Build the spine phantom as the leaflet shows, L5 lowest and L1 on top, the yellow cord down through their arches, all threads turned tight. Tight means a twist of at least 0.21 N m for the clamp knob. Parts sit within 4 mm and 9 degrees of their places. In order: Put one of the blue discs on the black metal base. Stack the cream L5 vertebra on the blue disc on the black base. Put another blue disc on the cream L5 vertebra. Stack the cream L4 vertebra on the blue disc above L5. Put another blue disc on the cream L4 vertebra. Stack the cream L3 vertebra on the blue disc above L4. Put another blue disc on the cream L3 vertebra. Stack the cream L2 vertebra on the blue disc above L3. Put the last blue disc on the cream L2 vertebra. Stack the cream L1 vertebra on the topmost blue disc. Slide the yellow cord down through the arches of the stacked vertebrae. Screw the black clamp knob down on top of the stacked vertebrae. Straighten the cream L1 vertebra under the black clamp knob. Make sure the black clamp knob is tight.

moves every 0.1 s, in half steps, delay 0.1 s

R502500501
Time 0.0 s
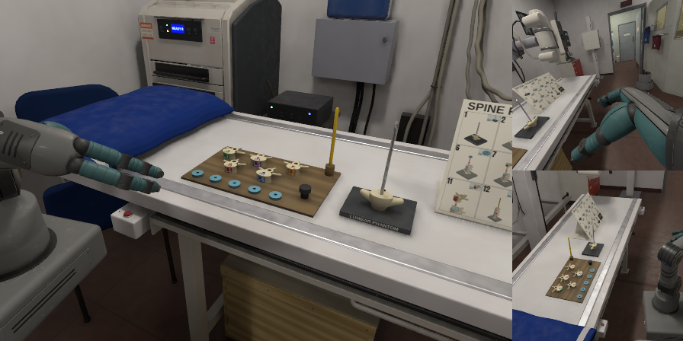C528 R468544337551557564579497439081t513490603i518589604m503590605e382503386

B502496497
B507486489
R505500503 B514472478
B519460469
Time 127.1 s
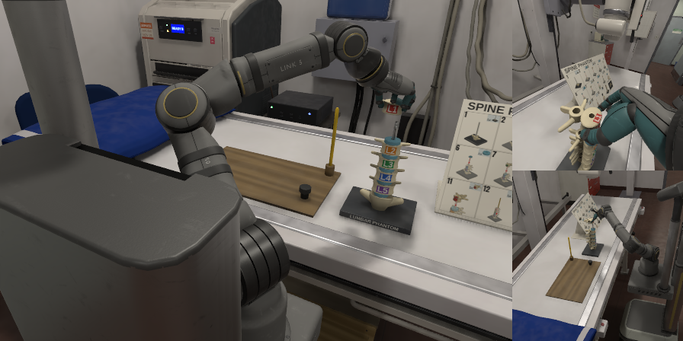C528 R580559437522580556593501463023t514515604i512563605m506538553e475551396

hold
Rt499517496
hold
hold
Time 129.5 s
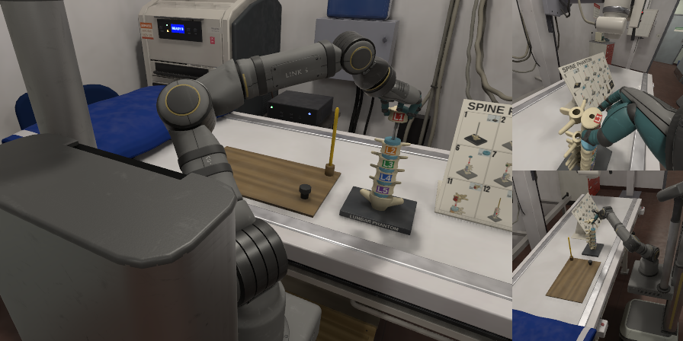C528 R584563436522578558593501463023t512515604i512563605m506538553e476549396

R502508501
R503508499
R501506498
hold
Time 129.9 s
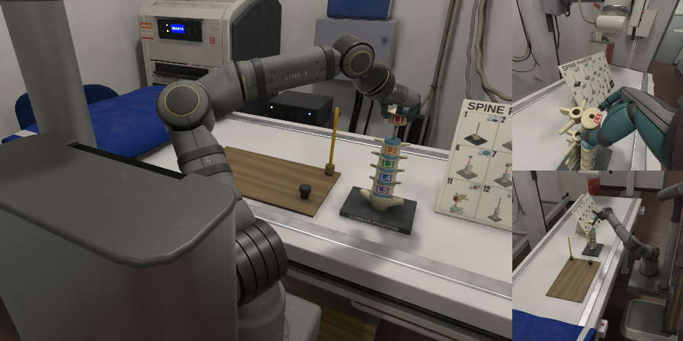C528 R584565436522578558593501463023t512515604i512563605m506538553e475550396

hold
R502500501
hold
R502506501
R502518501
R502534501
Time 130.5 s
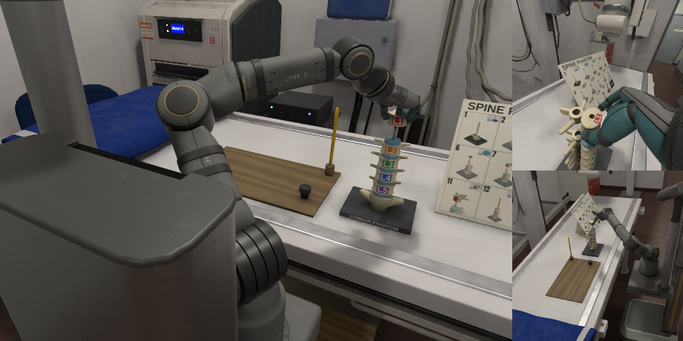C528 R584566436522578558593501463023t512515604i512563605m506538553e475550396

R503546499
R501544498
R503530499
R503514499
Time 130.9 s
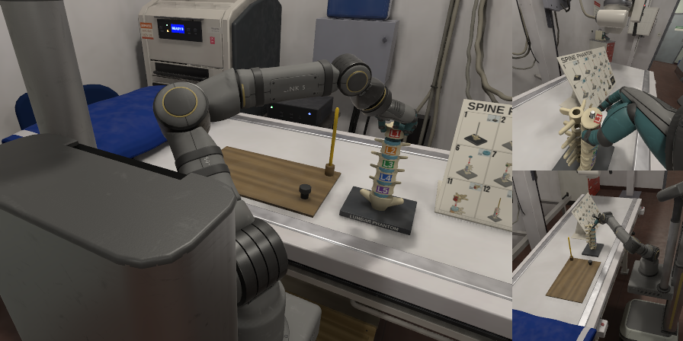C528 R584573436522578558593501463023t512515604i512563605m506538553e474550396

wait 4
Rt500509499i501491499
Rt500501500i500499500
Rt500499500i500501500
Rt500499500i500502500
Rt500498500i500502500
Rt500498500i500502500
Rt500492500i500508500m500499503
Ri501508500m500500505
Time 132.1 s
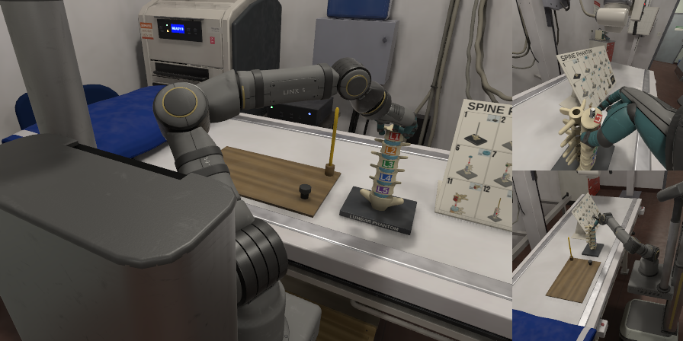C528 R584575436522578558593501463027t512512604i512566605m506538553e474551396

R500500500t501494500m500500505
Rm500500505
R499498494m500499504
R495496482m500499504
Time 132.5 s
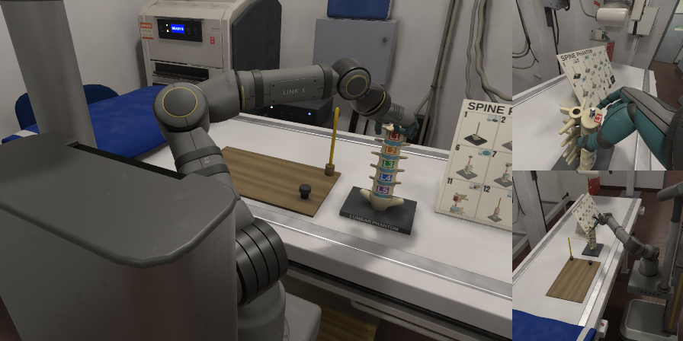C528 R584575436522578558593501463038t513505605i513574605m506537558e474551396

R487490468
R478484453
R476482456500498500500
R478484472497496501500
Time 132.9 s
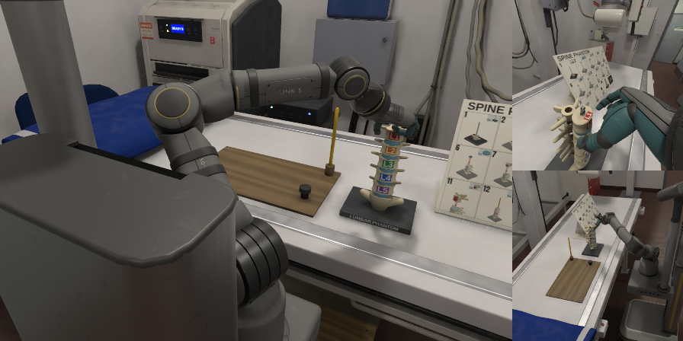C528 R582573430522578558593501463038t513504604i513574605m506536562e471550393

R479484496493490500500
R474478514487484499500
R465470532482476498500
R459466550478470498500
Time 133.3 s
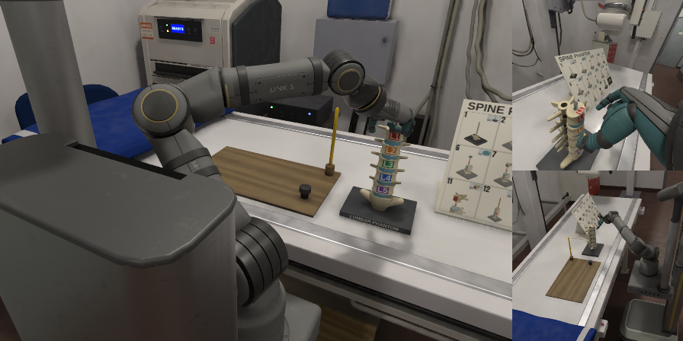C528 R577570428519580556595499469038t513504604i513574605m506536562e467549390

R457470567476468497500
R461478584478468498500
R469486582481472497500
R480494568487480499500
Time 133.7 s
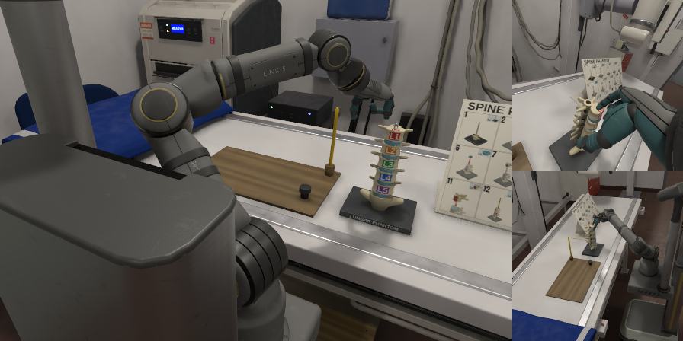C528 R568564439511588546599493489038t513504604i513574605m506536562e468548389

R489498550488484500500
R495502542488482500500
R496502543484476499500
R494504553481470497500
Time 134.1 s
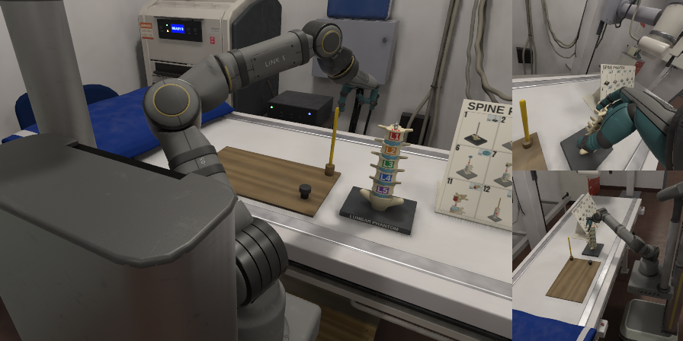C528 R565564450506592539600492502038t513504604i513574605m506536562e472548391

R495508561478468498500
R495510568476466497500e544504528
R494512572476466497500
R497514576476466497500
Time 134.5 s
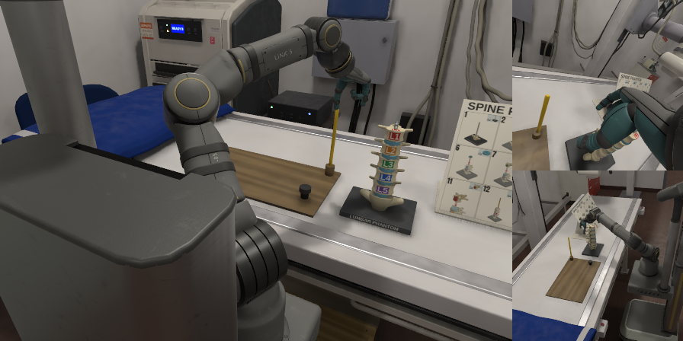C528 R563565461501597526597492524038t513504604i513574605m506536562e479547394

R497514579478466498500
R498516582478466498500
R498516577481470497500
R500514564482476498500
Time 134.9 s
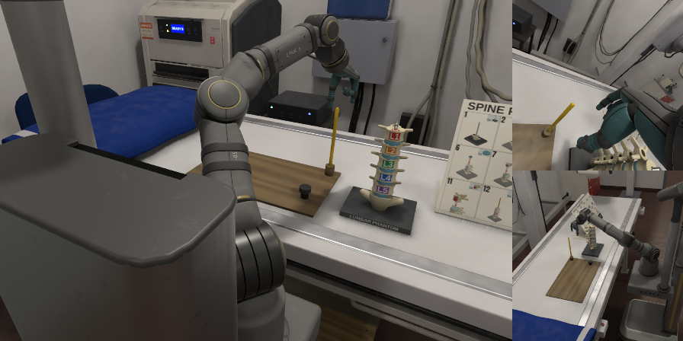C528 R562568476499600510589496546038t513504604i513574605m506536562e491550402

R500510545488482500500
R500508526493488500500
R501504513
R501500506
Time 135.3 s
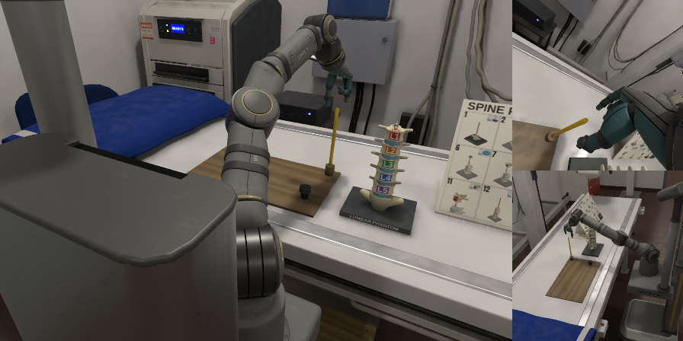C528 R562571485500600500582500557038t513504604i513574605m506536562e504555407

hold
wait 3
Ri500501500
Rt500497501i502505501m499501510
Rt500491500i504509500m498512529
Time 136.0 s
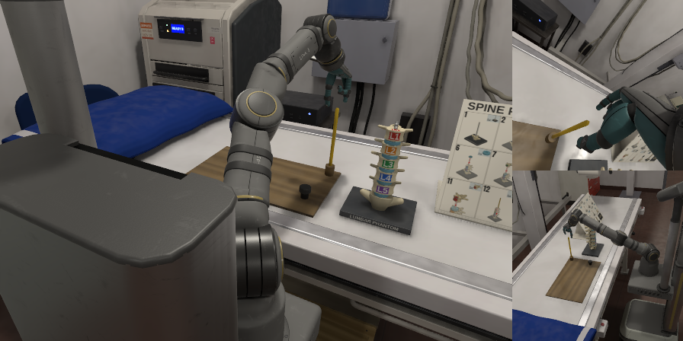C528 R562571486500600500582500557038t513504604i513574605m506536562e505556407

Rt500488499i505510499m499532539
Rt500489498i506510498m501549531
Rm501538515
Rm501523502
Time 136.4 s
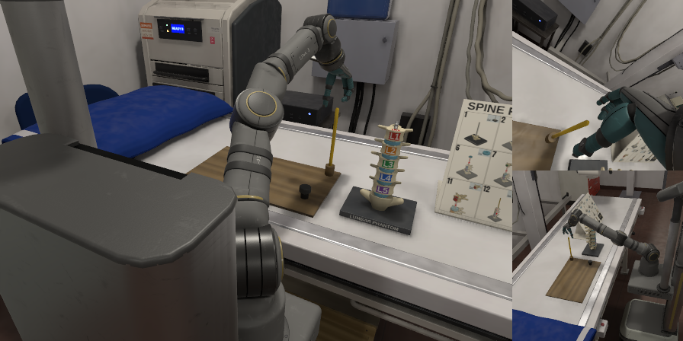C528 R562571486500600500582500557069t513493604i518585605m504564603e505556407

Rm501511500
hold
Rt500501501i500499501m501500500
R501504498t500511501i500490501m500492499
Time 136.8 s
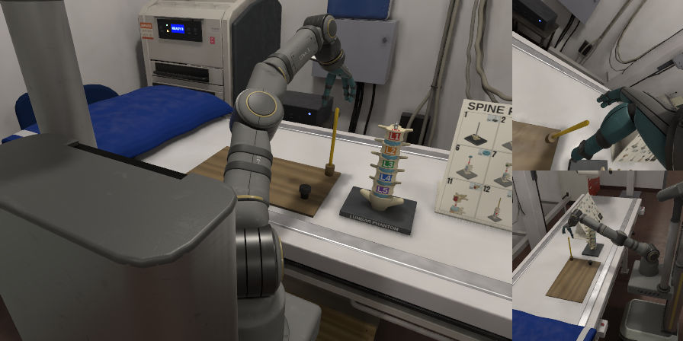C528 R562571486500600500582500557081t513490603i520589604m506589606e505556407

R503512499t500516501i500484501m500489499
R503522499t500512501m500488500
R504528500t500508500i500489500m500488500
R503526499i500488500m500488500
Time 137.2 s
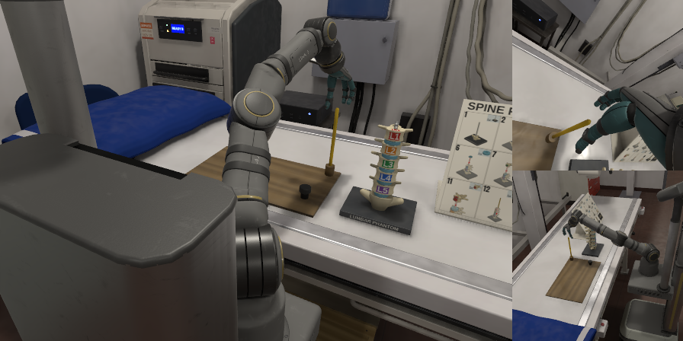C528 R562573486500600500582500557062t512502606i520575605m506578605e503556407

R502516501t500501498i500488500m500488500
Rt500506499i500488500m500488500
R503502499t500511500i500495500m500490500
Rt500512500i500496500m500495500
